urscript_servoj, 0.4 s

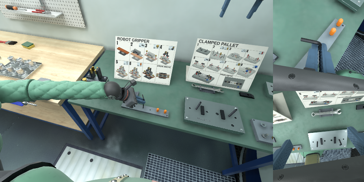R joints 99 49 -82 87 -85 105 -141, 860 -350 1328, 0 0 -100, 0 -100 0, 110. L joints 57 55 -88 129 51 -34 11, 574 40 951, 26 -72 -65, -94 -35 0, 5. Torso joints 801. Base. Head 8 49. Camera 141 11 1556, 64 10 -76, 15 -99 0
servoj([1.7192, 0.8507, -1.4253, 1.5161, -1.4902, 1.8271, -2.4591]) # right
rq_move(0) # right
servoj([0.9983, 0.9515, -1.5278, 2.2561, 0.8868, -0.5918, 0.1986]) # left
rq_move(244) # left
set_torso([0.801])
set_base([0.000, 0.000, 0.0000])
set_head([0.1481, 0.8612])

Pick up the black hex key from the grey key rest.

servoj([1.7191, 0.8502, -1.4254, 1.5152, -1.4903, 1.8270, -2.4596]) # right
servoj([0.9925, 0.9481, -1.5290, 2.2494, 0.8824, -0.5875, 0.1964]) # left
rq_move(254) # left
set_base([0.000, 0.000, -0.0001])
set_head([0.1479, 0.8595])
